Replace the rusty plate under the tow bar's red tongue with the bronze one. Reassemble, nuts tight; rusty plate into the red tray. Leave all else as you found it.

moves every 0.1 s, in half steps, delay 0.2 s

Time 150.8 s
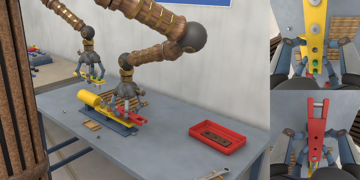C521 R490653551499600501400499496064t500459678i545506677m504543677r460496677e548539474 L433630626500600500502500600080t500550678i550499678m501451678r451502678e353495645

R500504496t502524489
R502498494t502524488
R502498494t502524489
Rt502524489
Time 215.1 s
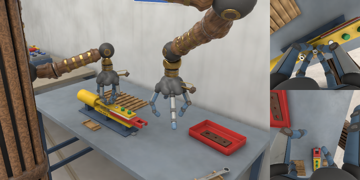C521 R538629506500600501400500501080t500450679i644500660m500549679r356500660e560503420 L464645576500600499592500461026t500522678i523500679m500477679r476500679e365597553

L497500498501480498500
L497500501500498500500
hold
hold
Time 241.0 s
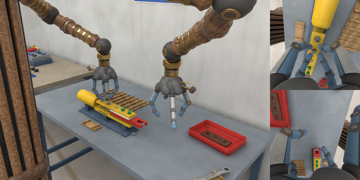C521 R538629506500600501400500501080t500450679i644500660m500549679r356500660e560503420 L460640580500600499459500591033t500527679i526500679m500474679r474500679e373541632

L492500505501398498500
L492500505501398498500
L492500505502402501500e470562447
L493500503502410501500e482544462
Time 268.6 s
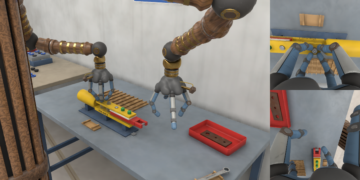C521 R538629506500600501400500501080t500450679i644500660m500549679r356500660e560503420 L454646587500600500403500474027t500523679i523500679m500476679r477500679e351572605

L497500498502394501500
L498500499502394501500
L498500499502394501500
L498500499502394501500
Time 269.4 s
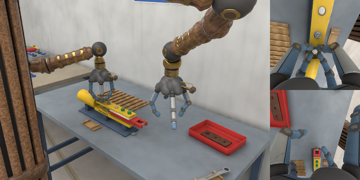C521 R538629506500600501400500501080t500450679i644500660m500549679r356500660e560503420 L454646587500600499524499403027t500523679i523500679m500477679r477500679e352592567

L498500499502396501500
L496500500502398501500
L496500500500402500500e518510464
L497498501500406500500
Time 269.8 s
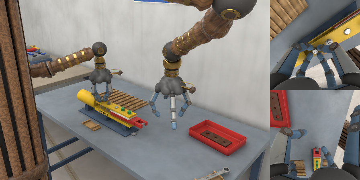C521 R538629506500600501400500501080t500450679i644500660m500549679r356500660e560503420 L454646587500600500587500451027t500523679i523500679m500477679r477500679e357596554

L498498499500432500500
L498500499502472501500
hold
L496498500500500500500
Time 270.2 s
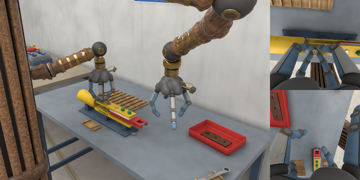C521 R538629506500600501400500501080t500450679i644500660m500549679r356500660e560503420 L454646587500600500600500507027t500523679i523500679m500477679r477500679e359597549

L496498500
hold
L498500499501502498500t500496500i496500500m500505500r504500500
L498498499501504498500
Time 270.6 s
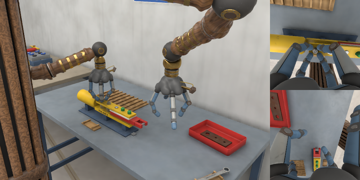C521 R538629506500600501400500501080t500450679i644500660m500549679r356500660e560503420 L454646587500600500600500508027t500523679i523500679m500477679r477500679e359597549

L498498499500506500500t500496500i496500500m500505500r505500500e502498508
L497498501500506500500t500495500i495500500m500505500r505500500e501498513
L497500501500532500500i495500500m500503500r505500500e499498516
L497500501498570499500t500500501i495500500m500500499r505500500
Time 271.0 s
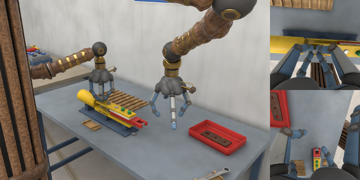C521 R538629506500600501400500501080t500450679i644500660m500549679r356500660e560503420 L454645587500600500600500505019t500519679i519500679m500481679r481500679e358597550

L496500500498596499500t500498499i497500499m500505498r503500499
L496500500500604500500t500493496i490501494m500512494r510499494e486488543
L497500501500606500500t500489493i484501490m500518491r516499490
L497500501498608499500t500488493i482501489m500518490r518499489
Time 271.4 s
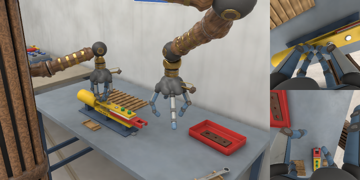C521 R538629506500600501400500501080t500450679i644500660m500549679r356500660e560503420 L454645587500600500587500450016t500517679i517499680m500482679r483501680e356596557

L497498501498608499500
L497498501498606499500i484502490r517497490
L497498501498606499500
L497498501498606499500
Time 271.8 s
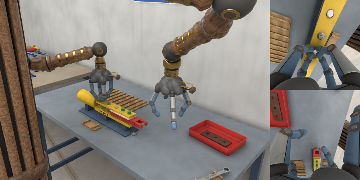C521 R538629506500600501400500501080t500450679i644500660m500549679r356500660e560503420 L454646587499600500522500402012t500516678i516499678m499484679r484502679e352591572

L497498501498606499500
L497498501498606499500
L497498501498600499500
L497498501498592499500
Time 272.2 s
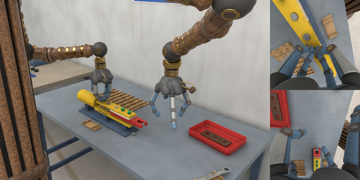C521 R538629506500600501400500501080t500450679i644500660m500549679r356500660e560503420 L454646587499600500435500424012t500516678i516499678m499484678r484502679e351576599

L497498501498586499500i484503491r517495490e513452561
L497498501498592499500
L497498501498600499500
L497498501498604499500
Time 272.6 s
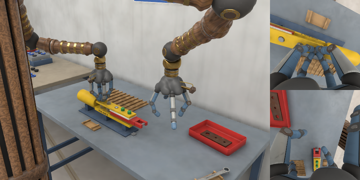C521 R538629506500600501400500501080t500450679i644500660m500549679r356500660e560503420 L454646587500600500403500475012t500516678i516499678m500484678r484502679e353567611

L497498501500606500500
L497498501500608500500
L497498501500608500500
L497498501498606499500i484504491m500517490
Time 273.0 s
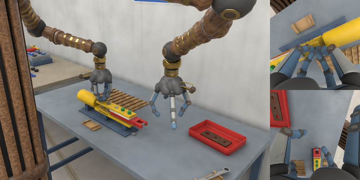C521 R538629506500600500400500501080t500450679i644500660m500549679r356500660e560503420 L454646587500600500421499562012t500516678i516499678m500484678r484502678e363547628

L497498501498606499500
L497498501500608500500
L497498501500608500500
L497498501500606500500
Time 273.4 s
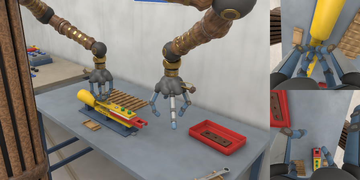C521 R538629506500600500400500501080t500450679i644500660m500549679r356500660e560503420 L454646587500600500482500598012t500516678i516499678m500484678r484502678e371535636

L497498501500606500500i484507491r516493491
L497498501500608500500
L497498501500608500500i484509490m504518489r515491491
L494500498499608502500t500491495i484503491m507519489r515491491
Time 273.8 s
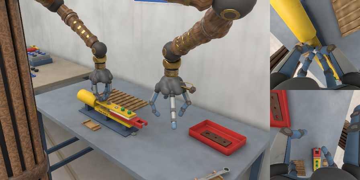C521 R538629506500600500400500501080t500450679i644500660m500549679r356500660e560503420 L454646587500600501560499580011t500515678i516499679m497484679r484504678e385519641

L494502498499608502500i484502490m509519488
L494504501500606500500t500494497i484500491m511517490r509496495
L495508504500606500500t500497498i489496494m504510495r507500496
L497508505500602500500t500496498m501511495r508500496
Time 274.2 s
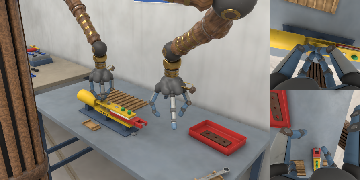C521 R538629506500600501400500501080t500450679i644500660m500549679r356500660e560503420 L454644586500600501600500500004t500510676i514503677m499488676r489500675e405499640

L498508503499596502500i488498493m501512494r509501495e547472483
L498510503499568502500t500495498i487499493m502513493r511501494e516496494
L498510503498530499500t500495497i487499492r512500493
Lr512500493
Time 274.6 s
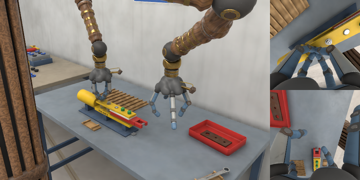C521 R538629506500600501400500501080t500450679i644500660m500549679r356500660e560503420 L454644587499600500578501437003t500510675i512500676m498488676r488500676e415491636

Li487500492
hold
L497500501500500500500
hold
hold
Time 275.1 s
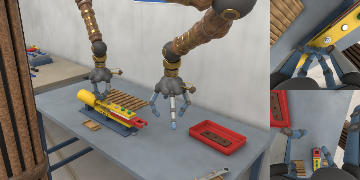C521 R538629506500600501400500501080t500450679i644500660m500549679r356500660e560503420 L454644587500600500575500434002t500510676i512500677m498488676r488500676e415490636

hold
L496498500500500500500
hold
hold
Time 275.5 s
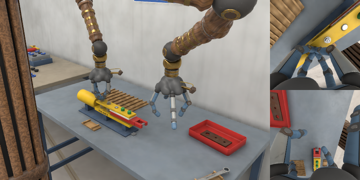C521 R538629506500600501400500501080t500450679i644500660m500549679r356500660e560503420 L454644587499600500575500434002t500510676i512500677m499488676r488500676e415490636

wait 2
Lr511499493
hold
Lt500495496
Li488499492
Lt500500498i493499495m501506495r505499496
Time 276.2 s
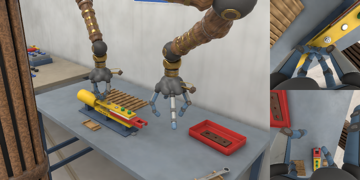C521 R538629506500600501400500501080t500450679i644500660m500549679r356500660e560503420 L453644587499600500575501434002t500511675i513500677m500489676r489500676e415490636

Lt500509501i504499499m501494500r494499500
Lt500516503i513499502m501485502r485499503
Lt500515504i514499503m500485504r484499504
Lt500508502m500489503r489499503
Lt500502501r496500501
L497504501
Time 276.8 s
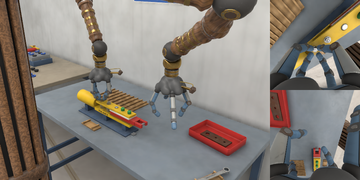C521 R538629506500600501400500501080t500450679i644500660m500549679r356500660e560503420 L453644587499600500575501434031t500526678i524500678m501476678r475499678e415490636

L500508500501498498500
L500498500i500501500m499500500r501501500
L497482501501498498500
L496470500
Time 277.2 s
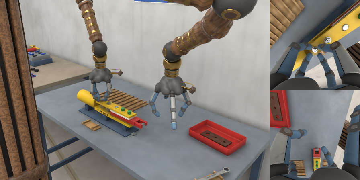C521 R538629506500600501400500501080t500450679i644500660m500549679r356500660e560503420 L454645587499600500575500434034t500527679i527499679m501473679r473499679e415491636

L496466500
L497474501
L497484501
L497492501
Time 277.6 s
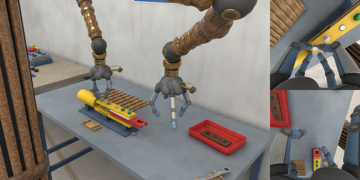C521 R538629506500600501400500501080t500450679i644500660m500549679r356500660e560503420 L454639587500600501576500435034t500527679i527500679m500473679r474500679e414487637

hold
hold
hold
hold
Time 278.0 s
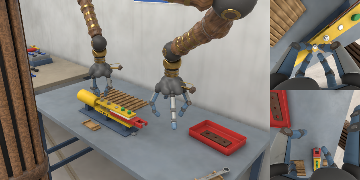C521 R538629506500600501400500501080t500450679i644500660m500549679r356500660e560503420 L454637587500600500576500435034t500527679i527500679m500473679r474500679e414485637

R500500493500512500500t500505500i502500498m500496500r498500498 L494494501498498499500
R504502486500528500500t500510500m500490500 L490488508498494499500
R508504477501548498500t500512500m500489500 L478484526500480500500
R512506467501564498500t500512500m500488500 L465482544500464500500
R514506464503572499500t500512500m500488500 L450484563500450500500
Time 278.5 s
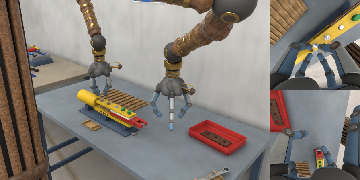C521 R540629504500600501401500516067t500457679i643500660m500544679r357500661e559504417 L453636588500600500579500438034t500527679i527500679m500473679r474500679e412483638

R514506464503576499500t500512500m500488500 L439486577500440500500
R514508464501576498500t500502500m500495500 L434488584500436500500
R514508464499576497500t500507497i502500498m500490496r498500498 L436490585500436500500
R517508463500576496500t500503500i503500497m500498500r497500497 L436490585500434500500
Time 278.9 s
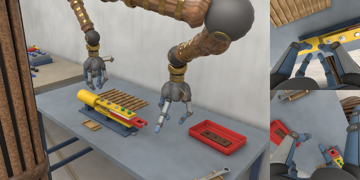C521 R543631496501600502426499567038t500472679i643500661m500530679r357500661e552513403 L442632603500600500597500474034t500527679i527500679m500473679r474500679e394480643

R517508463500576496500t500503499m500496498 L437488583500434500500
R515508462501576498500t500509495i501500499m500485493r499500499e460540462 L438486581500436500500
R517508463499576497500t500500501i504500496m500500501r496500496e460542467 L438486581502436501500
R517508463499576497500t500502500i504500497m500498500r496500496e456548472 L440488578502438501500e391520492
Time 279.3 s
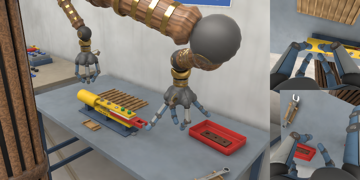C521 R548633487504600501483500599026t500477677i642500662m500522676r359500662e539525388 L427629625500600500595500531034t500527679i527500679m500473679r474500679e366477646

R517508463499576497500t500508496i501500499m500490494r499500499 L445490571500444500500e369550485
R515508462498576496500t500501500i504500496m500500501r495500496 L455494555500458500500e395554482
R517508463498574496500t500504498i499500500m500493497r498500498 L473496535503474499500e432546484
R518512464498574496500t500494504i503500497m500508505r494500495 L489498514503488499500e469528492
